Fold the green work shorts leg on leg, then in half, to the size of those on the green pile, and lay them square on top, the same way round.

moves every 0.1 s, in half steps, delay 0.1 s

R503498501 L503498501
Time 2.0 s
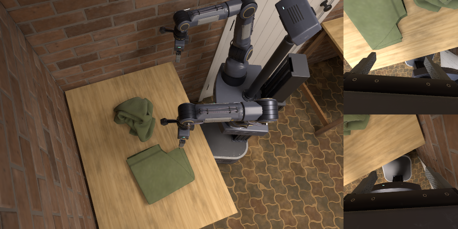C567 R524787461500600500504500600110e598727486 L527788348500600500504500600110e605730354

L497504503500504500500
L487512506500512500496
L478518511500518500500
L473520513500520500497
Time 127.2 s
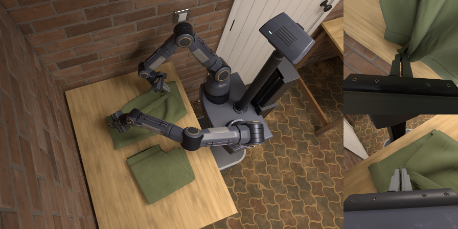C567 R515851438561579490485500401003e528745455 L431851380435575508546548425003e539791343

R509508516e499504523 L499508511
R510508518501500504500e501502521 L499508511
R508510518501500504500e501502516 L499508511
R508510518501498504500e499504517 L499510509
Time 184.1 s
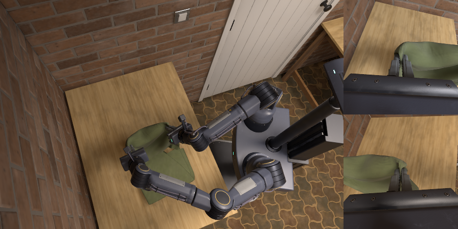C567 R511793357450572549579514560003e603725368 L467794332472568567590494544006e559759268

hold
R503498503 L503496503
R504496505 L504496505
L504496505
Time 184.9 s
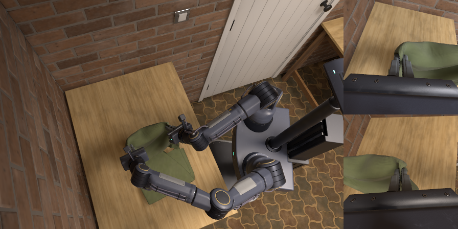C567 R511793357450572549579514560003e603724368 L467793333472568567590494544006e559759269

hold
hold
hold
hold
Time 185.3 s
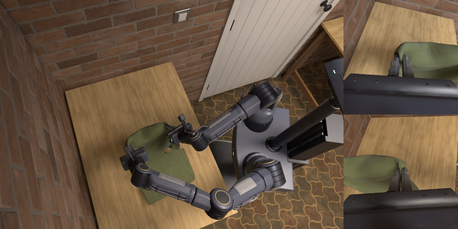C567 R511793357450572549579514560003e603724368 L467793333472568567590494544006e559759269

hold
hold
hold
hold
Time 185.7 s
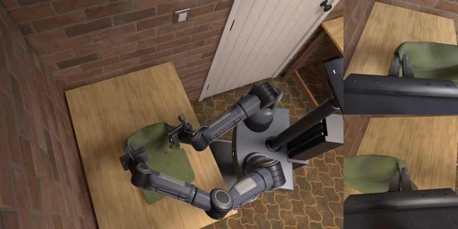C567 R511793357450572549579514560003e603724368 L467793333472568567590494544006e559759269

hold
hold
hold
hold
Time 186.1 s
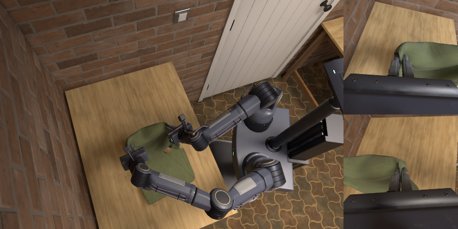C567 R511793357450572549579514560003e603724368 L467793333472568567590494544006e559759269

hold
hold
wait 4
R506506498 L504504499
R509514495 L506512494
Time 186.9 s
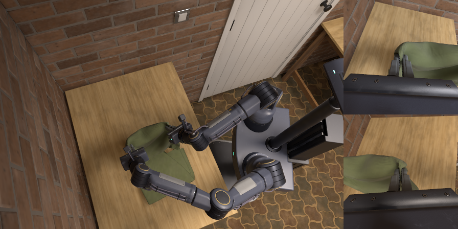C567 R511793357450572549579514560003e603725368 L467794333472568567590494544006e559759268

R510518491 L510518491e501516483
R510520491 L509518489e503516482
R511524488 L510522486
R510524486 L512524486502500499500
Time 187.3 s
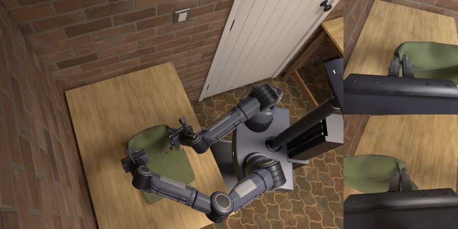C567 R512799354450572549579514560003e603726365 L469799330472568567590494544006e560761264

R511524484 L514524485
R515526482 L513524481
R517526480 L515524480
R517524480 L516524478
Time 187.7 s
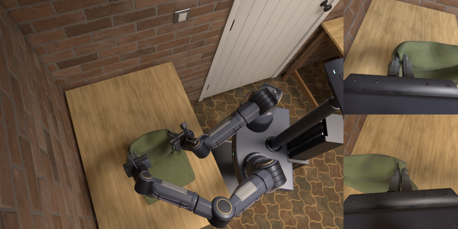C567 R515805350450572549579514560003e603728361 L471804326472568568590494544006e562763260

R516524478 L515522476
R515522476 L515520476
R517520475 L517520475
R519518473 L519520473
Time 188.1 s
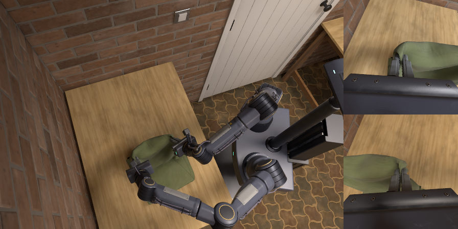C567 R517809345450571549579514560003e604731357 L474809321472568568590494544006e565764254

R519520473 L519518473501500502500
R519518473 L519516473
R519516473 L518516471
R519514473 L519514473
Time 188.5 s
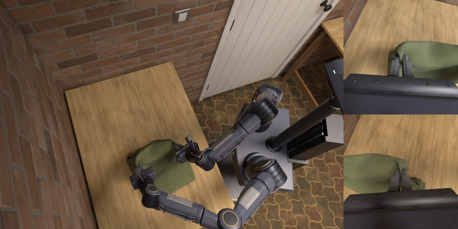C567 R522814338450572549579514560003e605734353 L478814314471567568590494544006e569765249

R517512474 L517512474
R517512475 L517510475
R516510478 L516508478502500499500
R517508480 L515506480
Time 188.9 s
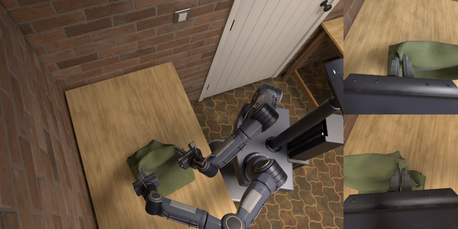C567 R524817333450572549579514560003e606736349 L481817308471567568590494544006e573766245

R515504480 L513506481
R512502486 L512502486501500502500
R508502493 L510500491
R504500499
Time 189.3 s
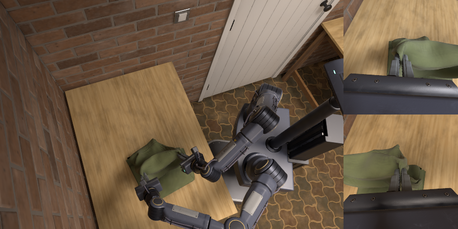C567 R527818329450572549579514560003e606738347 L483818304471566569590494544006e575767242

hold
hold
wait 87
R505502496 L505502496
R509506489500502500500 L509508489
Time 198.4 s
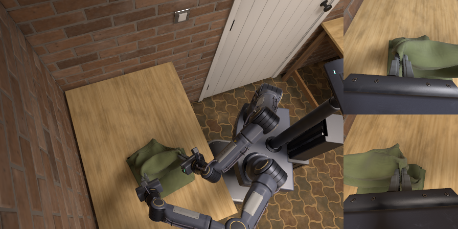C567 R527818329450572549579514560003e606738347 L483818304471566569590494544006e575767242

R513510483 L511510484
R513512483 L513512481
R515516480 L513514481501500502500
R514518479 L514516479
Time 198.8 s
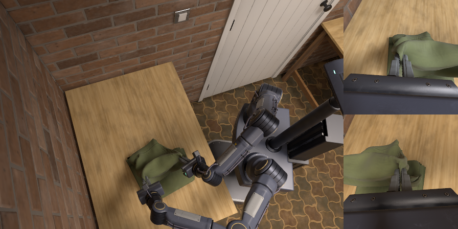C567 R529821325451572549579514559003e607741344 L486821300471566569590494544006e578768240

R516520478 L516518478503500501500
R516522478 L515522476
R515522476 L515524476
R515524476 L515524476501502502500
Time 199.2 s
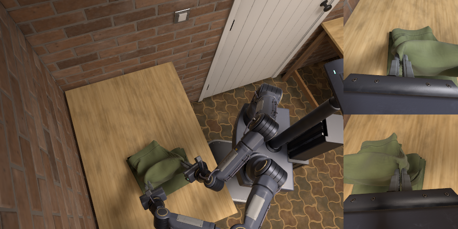C567 R532826320451571549579514559003e608745340 L488826295470565570590494544006e581771236

R518526477501500502500 L517526475
R518526477503500501500 L516526478503500501500e513528483
R514526479 L514526479e514526485
R512528479 L515528480e512528486
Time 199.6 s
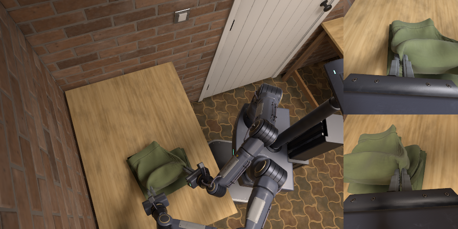C567 R535832314450571550579513560003e608751336 L491832290470564571590494543006e584776233

R513528483501500502500 L513526481501500502500e511524488
R513528483 L513526483
R511528484503500501500 L513528483503500501500
R510524486 L510526486
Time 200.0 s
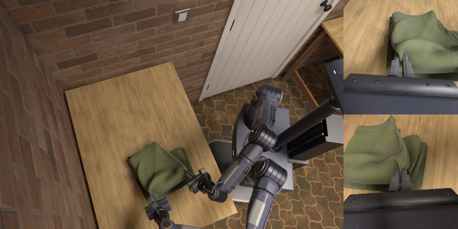C567 R538839310450570551579514560003e609757332 L494839285469563571590495543006e587781230

R511524488 L508524487501500502490
R510520491501500502500 L509520489
R508518493 L510518492500500500500
R508516493 L508516493
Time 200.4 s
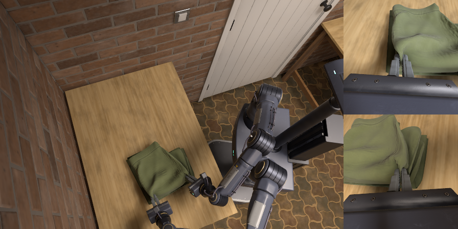C567 R539844307449569552579513560003e610762330 L496845282469562572590495543004e588784229

hold
L502500499
hold
L503498501
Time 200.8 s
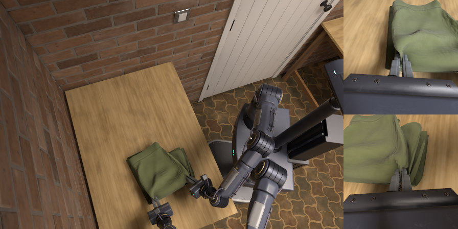C567 R540846306449569552579513560003e610763329 L496846282469562572590495543004e588785229

hold
hold
R503500501499498503500 L503500501501504497500
R503502501497496505500 L503500501503506495500
R503502501496494506500 L501502502504510492500
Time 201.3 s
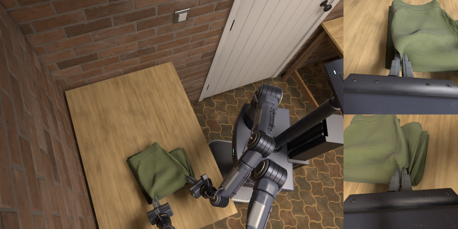C567 R540846306447568550578515561003e611763329 L496846281472562573591493541004e587786230

R503502501496492508500 L501502502504512492500
R503502501494490508500 L501502504503512491500
R503502501494490508500 L503502501503512489500
R503502501494490508500 L503502501503514489500
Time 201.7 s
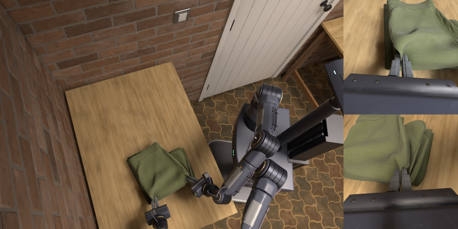C567 R540847306440567544572522566003e615760329 L496847281483561577593485532004e581789233

R503504503494490508500 L503502501503512491500
R503502501494492508500 L503502503502510493500
R504500501496492506500 L503502503503508495500
R503500501
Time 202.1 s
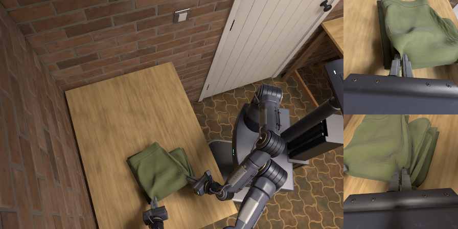C567 R540848306433565537566528570003e619758329 L496848281493560580595478524004e576791237

L503500501499502498500
L503498501
hold
R503498501501500502510 L503498503500500500510
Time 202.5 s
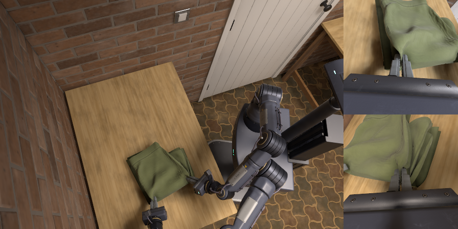C567 R540848306433565537566528570003e619758329 L496848281494560580595478524004e575791237

R505498503501500502504 L501498502500500500503
R505498503499500503510 L498498501500500500509
R506498504 L498498501
R506498504500500500510 L498498501500500500514
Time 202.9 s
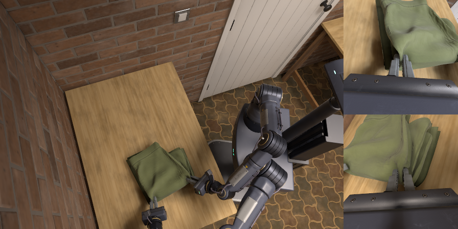C567 R541848306433564536565529570012e620758328 L495848281494560580595478524010e575792238

R508498504 L497498499
R508498506500500500505 L497498499500500500520
L498498501
R505498503 L498498501
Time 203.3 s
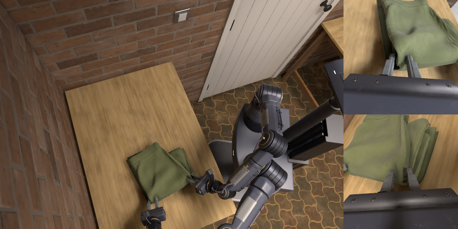C567 R542848307433564537565529570026e620757328 L494848281494560580595477524026e574792239

hold
hold
hold
R504500505 L501496502499500503500
R505500509 L496498501
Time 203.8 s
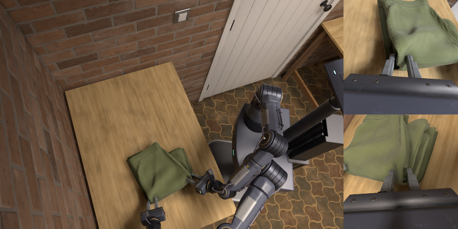C567 R542848307433564537565529570026e621757328 L494848281494560580595478524026e573792239

R508500510 L492498501499498503500
R508500512 L492498501496496501500
R508500512 L492498501496496501500
R510500511 L492498501497498503500
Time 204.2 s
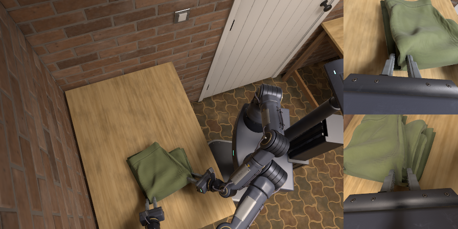C567 R543848310433564536565529570026e622756329 L492848280492562578594480526026e573792240

R512500511e497494503 L491498499497496503500
R511500509e492490507 L491498497
R511500509e492492507 L491498497497496503500
R511500507e494494506 L493500498497496503500
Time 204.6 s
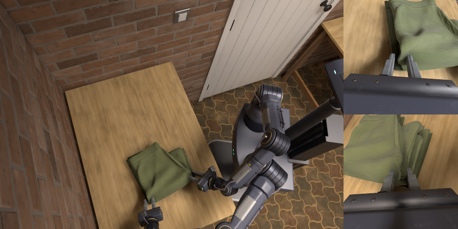C567 R545849311433564536565529570026e621754330 L489848279488563577594482529026e572792240

R513498506e494494506 L494498496497496503500
R513500506e493494504 L494498494497496503500
R512498505e493494504 L494498494497494503500
R513498502498500501500e495494504 L496500493495494504500
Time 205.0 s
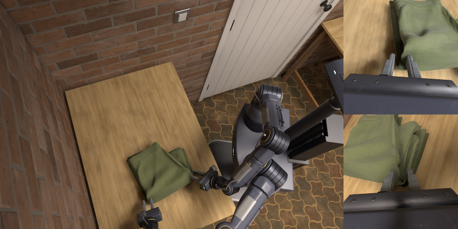C567 R547849312433564536565529570026e620752331 L487848278484565575593485533026e572791240

R515498501497500499500e497494505 L499498492494496502500
R515498501497500497500 L501496491492496502500
R514494498496502495500 L501494491490496501500
R515488495496504493500e500488506 L503488489487496500500
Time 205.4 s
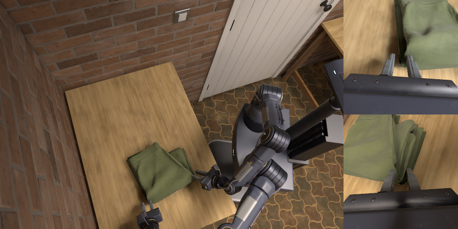C567 R550848312434566535566529569026e620750332 L487848275482568571592488536026e574788238

R515484493493504492500 L504482486487496500500
R516480491493504492500 L503478484487494500500
R515476489494504494500 L505476484489494499500
R513474489496502493500 L505474484489496499500
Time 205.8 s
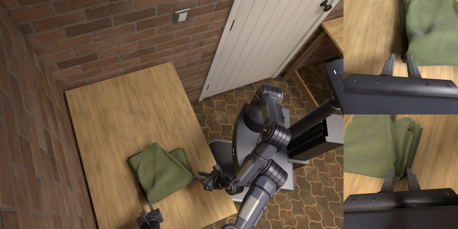C567 R553844309439572534570528566026e620746335 L488844272479575563591490541026e576781238

R513476489496502493500 L508474485489496499500
R513476487496502495500 L506474485489496499500e511486494
R513476487496502495500 L508476485491498499500
R513476487496502495500 L508476487491498499500
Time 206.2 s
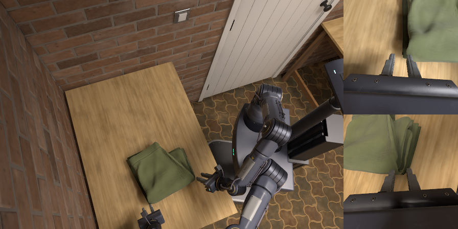C567 R555839306443576533572526564026e619742337 L489839268479579557590493544026e578777237

R510480491496504495500 L507478489492498501500
R508482493497502497500 L506482492494498500500
L504488494
R504496501
